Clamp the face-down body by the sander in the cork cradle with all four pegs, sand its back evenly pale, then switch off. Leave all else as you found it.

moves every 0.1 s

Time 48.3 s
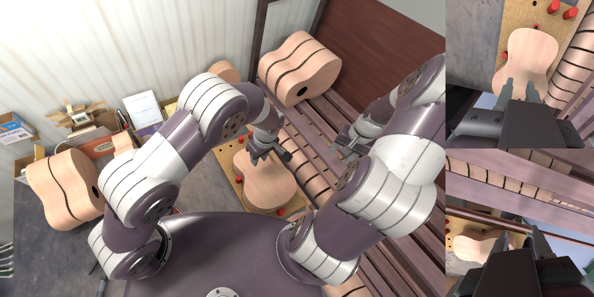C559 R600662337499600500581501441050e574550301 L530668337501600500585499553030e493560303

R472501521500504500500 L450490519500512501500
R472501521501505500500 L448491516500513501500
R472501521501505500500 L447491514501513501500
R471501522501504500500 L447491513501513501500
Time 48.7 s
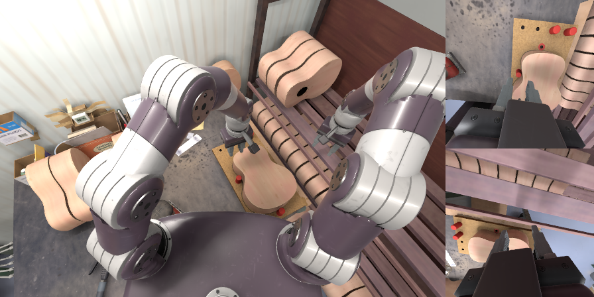C559 R587663348500600500576500435050e568551307 L506663346501600500594499534030e481554306

R471501522500504501500 L447492511500514501500
R471501522500505501500 L446493509500514501500
R471501522501505500500 L445493506500514501500
R471501521501504500500 L445493502500514501500
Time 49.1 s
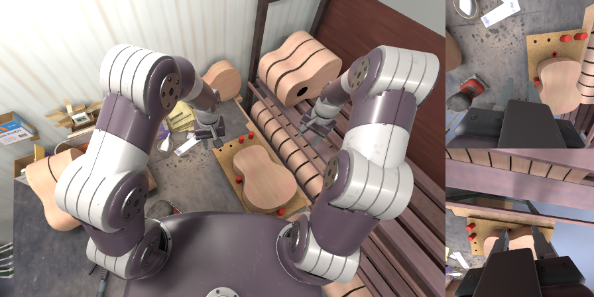C559 R575664357500600500572500430050e562554312 L484660349501600500599499514030e469550306

R471501521501504501500 L445494499500514501500
R472501521501505501500 L445495496500514501500
R472501522501505500500 L445495493500514501500
R472501522500504500500 L446496489500513501500
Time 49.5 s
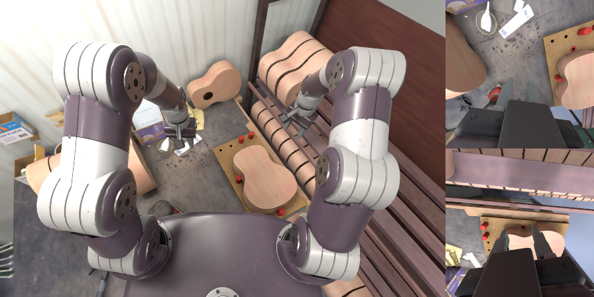C559 R564665367500600500567500426050e556557317 L462658348502600500600498494030e457547304

R471502521500504501500 L446497487500513501500
R472504521501505501500 L447497485500513501500
R473506521501505500500 L448497483500513502500
R474509521500505500500 L448498483500513502500
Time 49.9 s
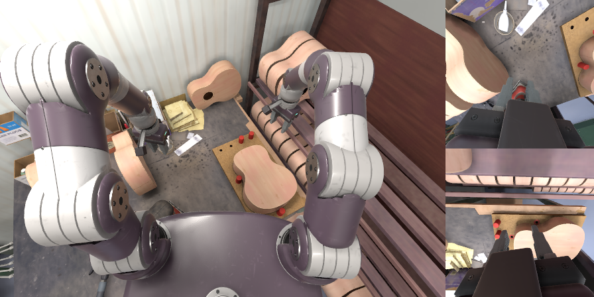C559 R552668376500600499561499421050e550563323 L440658342501600500597499475030e447544300

R475512521501504500500 L448498483500513501500
R476515520501504501500 L448498483500514501500
R478518518501505501500 L448498483499514501500
R480521517501505500500 L448497483499513502500
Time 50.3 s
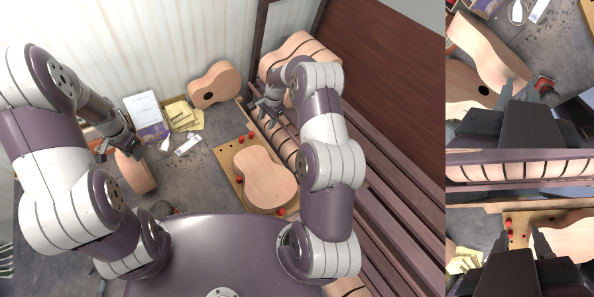C559 R542675385500600499556499417050e544572329 L418657335502600500590498456030e437544296

R481524516501505500500 L448497483500513502500
R484523514501504501500 L450497483500513501500
R488520511501503501500 L452498483500512501500
R491516509501502500500 L461498486500510501500
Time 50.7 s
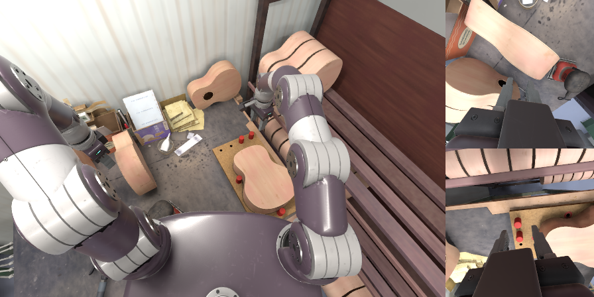C559 R536684390500600499551499414050e540584334 L398656329502600501581499441030e427545293

R493512506501502500500 L471498490499507502500
R497506503 L484498494499504502500
hold
R502500499
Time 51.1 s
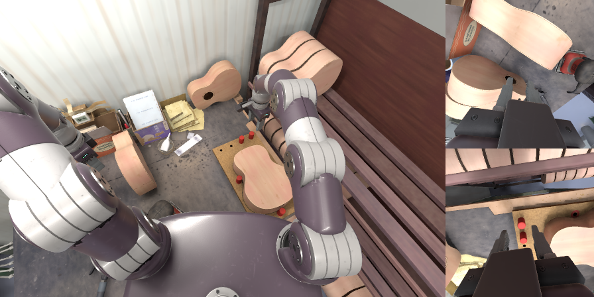C559 R534687392500600500550500413050e539588336 L392656327500600500578500437030e423546292

hold
L501499499500500500500
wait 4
R502499499 L502499499
L503499499
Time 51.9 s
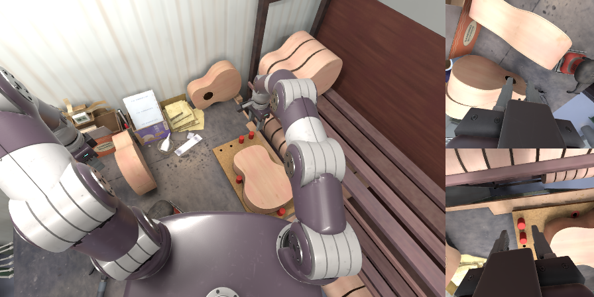C559 R535687392500600500550500413050e539588336 L392656327500600500578500437030e423546293

R502500499
hold
R501499499
R501500499500500500490
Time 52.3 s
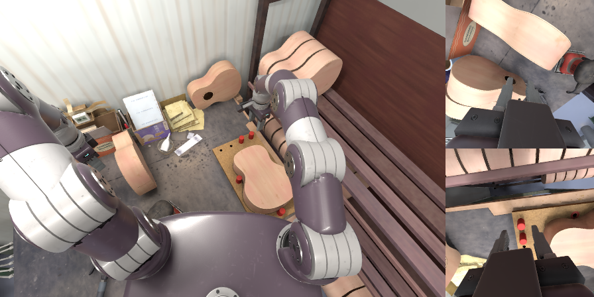C559 R535687392500600500550500413050e539588336 L393656327500600500578500437030e423545293

R500508498
R500519497
R500529497
R500536497
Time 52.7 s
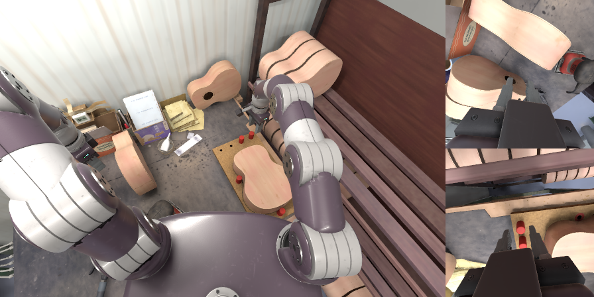C559 R535694391500600500550500413040e539593337 L393656327500600500578500437030e424545293

R500534498
R501527498
R501514499
R501504499
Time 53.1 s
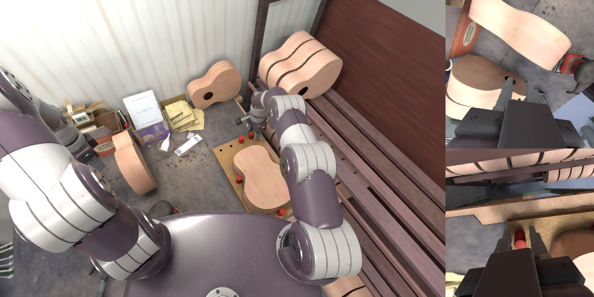C559 R535706391500600500550500413040e539603338 L393656327500600500578500437030e423545292

hold
hold
R500499499500501501460
hold
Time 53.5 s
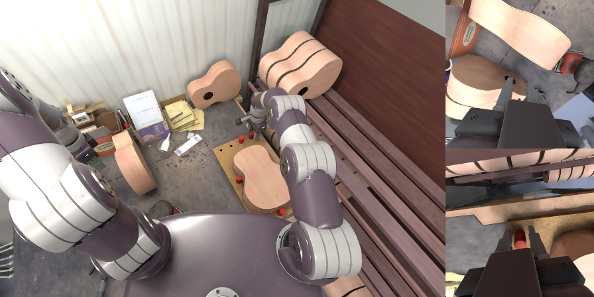C559 R535706391500600500550500413023e539603338 L393656327500600500578500437030e424545293

R501500499500500500500
hold
hold
hold
R501499499
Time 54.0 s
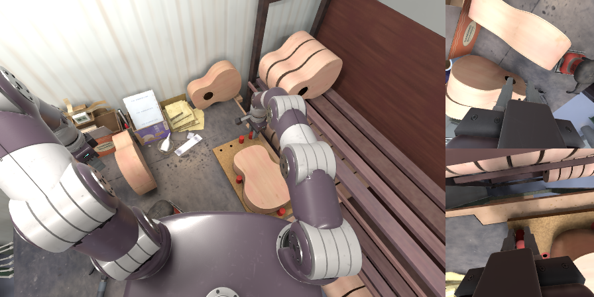C559 R535706391500600500550500413020e539603338 L393656327500600500578500437030e424545293

R501492499
R502483499
R504472496
R508465491
